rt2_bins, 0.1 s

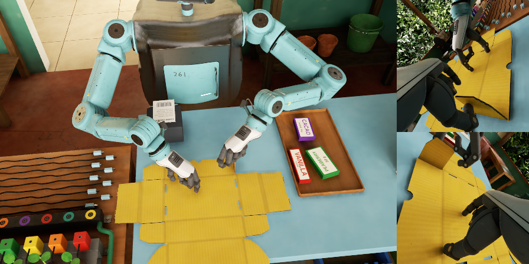R 552 -50 877, 1 0 -100, 55 83 1, 46, tips 17 5 124, 15 90 126, 6 43 74. L 514 97 910, 16 -18 -97, -64 73 -24, 28, tips 16 -17 107, 16 -77 107, 6 -43 74. Base. Camera 1199 -13 1796, -68 2 -73, 7 100 -4

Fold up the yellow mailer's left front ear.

0 128 128 128 128 128 128 90 128 128 128 128 128 128 128 128 128 128 117 124 126 128 130 179 128 128 128 128 128 128 128 128 128 128 128 128
